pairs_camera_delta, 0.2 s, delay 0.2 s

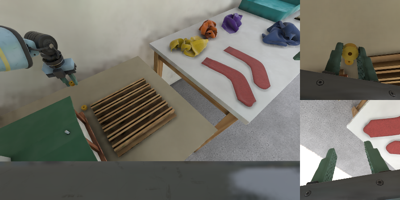R 404 -94 320, 1 56 83, -1 -83 56, 50. L -384 -84 620, 0 56 83, 96 -22 15, 26. Base. Head 0 56. Camera 1316, 0 -57 -82

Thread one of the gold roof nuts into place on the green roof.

R: position x=+0 y=+0 z=+0 | L: position x=+1 y=-54 z=-79 rotation rx=-0.3 ry=+0.0 rz=+0.0 grip=-26 | base forward=+0 left=+0 turn_left=+0.0
